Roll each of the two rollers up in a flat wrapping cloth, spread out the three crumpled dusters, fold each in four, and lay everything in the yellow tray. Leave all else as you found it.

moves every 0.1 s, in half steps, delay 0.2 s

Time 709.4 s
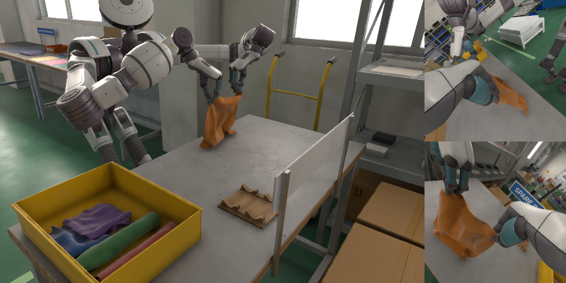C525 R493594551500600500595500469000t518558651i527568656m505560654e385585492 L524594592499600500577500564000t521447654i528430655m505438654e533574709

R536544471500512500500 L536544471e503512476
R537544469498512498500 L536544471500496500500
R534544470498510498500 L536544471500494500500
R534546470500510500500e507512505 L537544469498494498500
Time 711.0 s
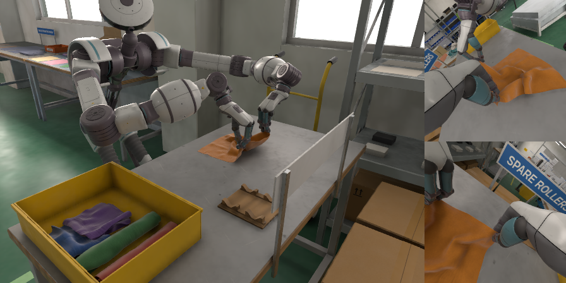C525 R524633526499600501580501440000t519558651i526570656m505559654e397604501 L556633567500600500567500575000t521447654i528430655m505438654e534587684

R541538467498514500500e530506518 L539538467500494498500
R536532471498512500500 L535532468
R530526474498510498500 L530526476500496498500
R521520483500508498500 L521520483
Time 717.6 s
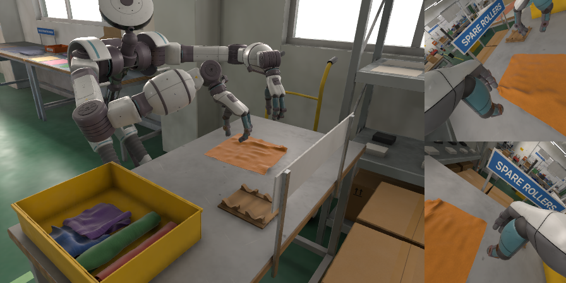C525 R518620522501600500578499438050t521523653i530593655m506593655e393598497 L564620581500600500471500596050t521477653i530407655m506407654e531576716

L500500500
L500500500500502500500
L501504496500508500500
L501506490500514500500
L504510484500522500500
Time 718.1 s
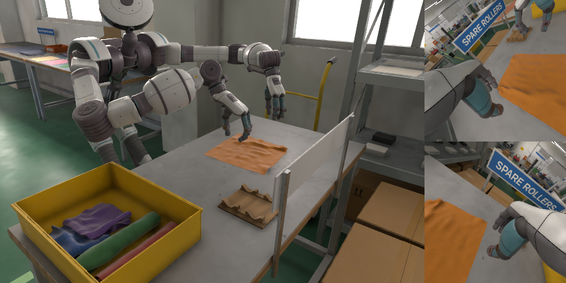C525 R518619522500600500578500438050t521523653i530593655m506593655e393598497 L564620581500600500471500596050t521477653i530407655m506407654e531575716

L505512480500526500500
L505516476500532502500
L506516475500534500500
L506516475500536500500e506510456
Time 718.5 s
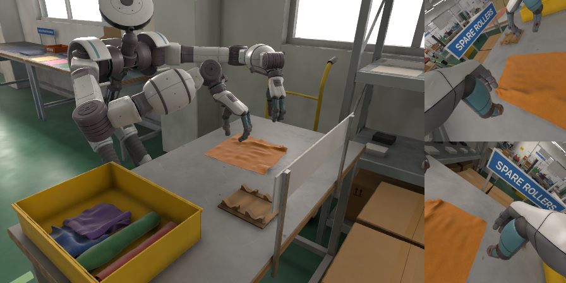C525 R518619522500600500578500438050t521523653i530593655m506593655e393598497 L565621578500600500485500599050t521477653i530407655m506407654e532577712

L505516476500536500500e507506452
L506514475500536500500
L506516475500536500500
L504516474500536500500
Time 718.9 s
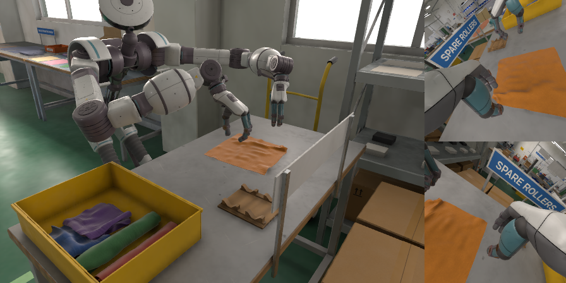C525 R518620522500600500578500438050t521523653i530593655m506593655e393598497 L566625573500600500511500599050t521477653i530407655m506407654e533580704

L504516474500534500500
L506518475500534500500
L505522476500536500500
L503526476500536500500
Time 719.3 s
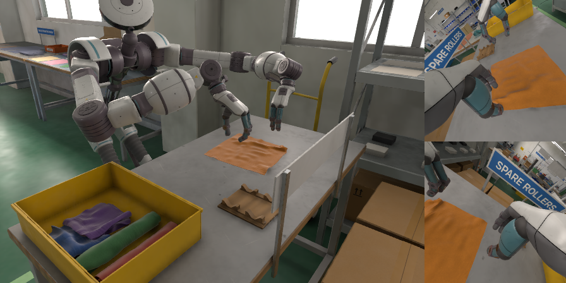C525 R518620522500600500578500438050t521523653i530593655m506593655e393598497 L567628568500600500536500593050t521477653i530407655m506407654e534583692

L503528476500536500500e495506433
L503532476502534498500
L503530476502534498500
L503526480500532500500
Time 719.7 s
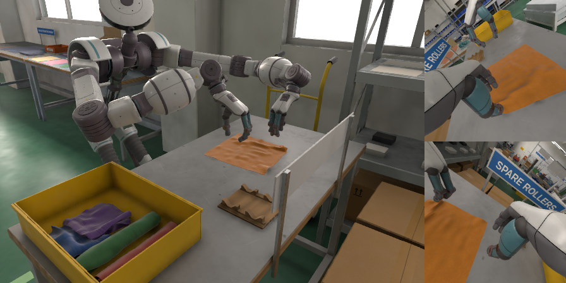C525 R518620522500600500578500438050t521523653i530593655m506593655e393598497 L568632564500600499556501583050t521477653i530407655m506407654e533586679

L502522484500526500500
L502518488500518498500
L501512492502512498500
L501506496502506500500
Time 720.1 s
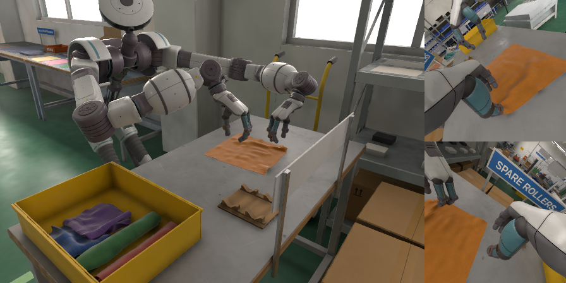C525 R518620522500600500578500438050t521523653i530593655m506593655e393598497 L569639559499600499576501565050t521477653i530407655m506407654e531588665

hold
hold
hold
L502502500500504498500
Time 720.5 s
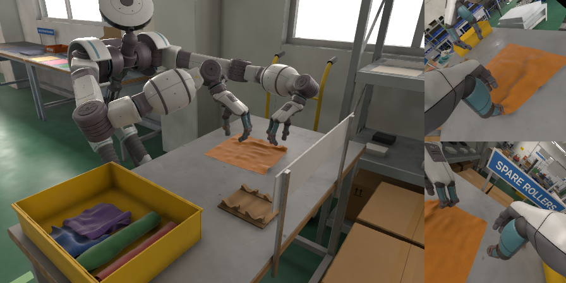C525 R518620522500600500578500438050t521523653i530593655m506593655e393598497 L568641558499600500580501561050t521477653i530407655m506407654e530588661

L502506498500508500500
L500512498500512500500
L498516498500514500500
L501520496500518500500
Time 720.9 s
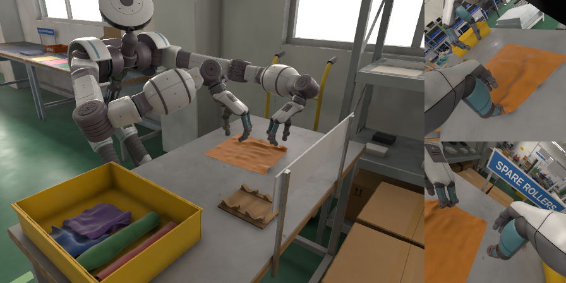C525 R518619522500600500578500438050t521523653i530593655m506593655e393598497 L569641558500600500582500558050t521477653i530407655m506407654e530588659

L503524496500518500500
L501528496500516500500
L500528498500512498500
L500524500e496502487
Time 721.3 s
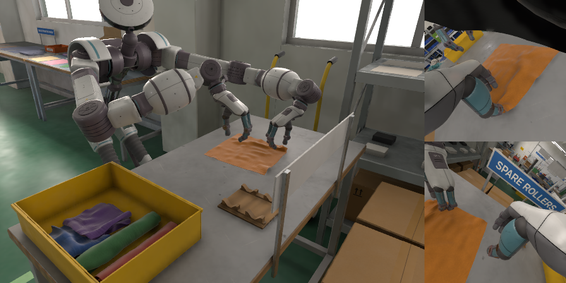C525 R518620522500600500578500438050t521523653i530593655m506593655e393598497 L569646557500600500588501547050t521477653i530407655m506407654e528589653

R500500500 L500518500e499500494
hold
L498504500
hold
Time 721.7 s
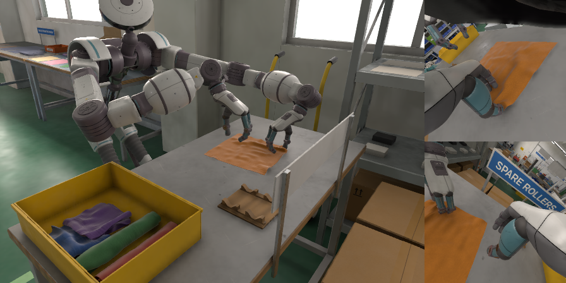C525 R518619522500600500578500438050t521523653i530593655m506593655e393598497 L569650557500600500590500544050t521477653i530407655m506407654e527590650

hold
L504502503t500501500i500499500m500499500
L506502503t500505500i500495500m500495500
L506502503t501510500i500490500m500490500
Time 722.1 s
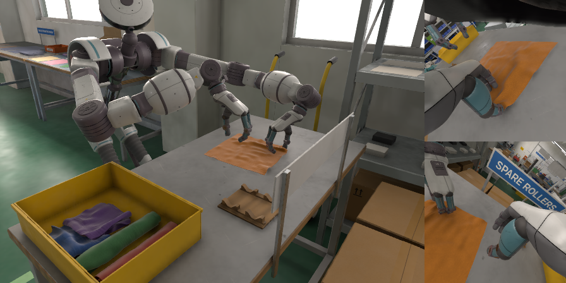C525 R518620522500600500578500438050t521523653i530593655m506593655e393598497 L569650557500600500590500544050t521477653i530407655m506407654e527590650

L506502503t501515499i500486499m500486500
L506504503t501517499i500484499m500484500
L506504503t500514499i500493500m500487500
L506502501t500505500i500500501m500491500
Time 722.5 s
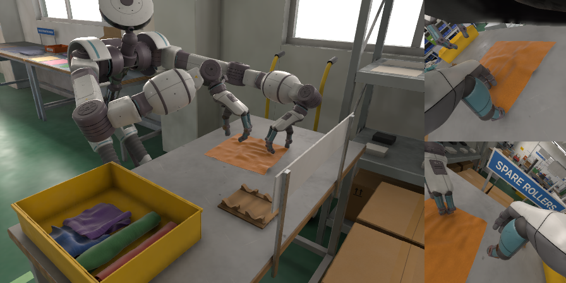C525 R518620522500600500578500438050t521523653i530593655m506593655e393598497 L570650557500600500590500544074t522489653i530394654m506395654e527590650

L506502501t500497501
L506502501t500494501i500502500m500499500
L506502503m500501501
L506504503m500503501
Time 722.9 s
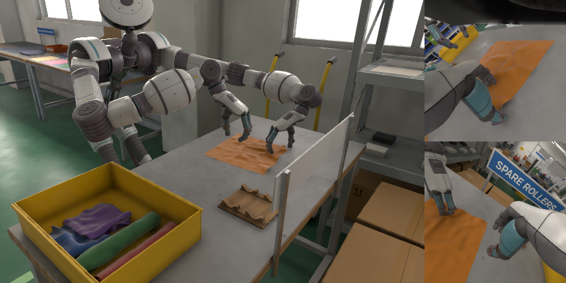C525 R518620522500600500578500438050t521523653i530593655m506593655e393598497 L571650558500600499590500544087t522496653i530391655m506384654e527590649

L506504503m500504501
Lm500506500
Lm500506500
Lm500505500
